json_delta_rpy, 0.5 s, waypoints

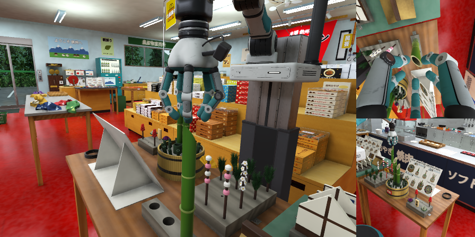R 742 263 1111, 0 0 -100, 41 -91 0, 47, tips 0 -32 147, 30 -9 147, 18 26 147, -19 25 147, -30 -10 146. Base. Camera 1012 577 1190, -59 -78 -22, -80 60 2

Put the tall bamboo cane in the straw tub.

{"arm": {"position": {"x": 0.4, "y": -2.8, "z": -68.0}, "rotation": {"roll": 0.2, "pitch": -0.1, "yaw": 0.2}, "grip": 0.29, "thumb": {"thumb_x": 0.0, "thumb_y": 2.0, "thumb_z": 0.0}, "index": {"index_x": -2.0, "index_y": 0.0, "index_z": 0.0}, "middle": {"middle_x": -0.4, "middle_y": -0.1, "middle_z": 0.0}, "ring": {"ring_x": 0.7, "ring_y": -0.8, "ring_z": -0.3}, "little": {"little_x": 0.4, "little_y": 0.4, "little_z": 0.0}}, "base": {"forward": 0.0, "left": 0.3, "turn_left": 0.0}}
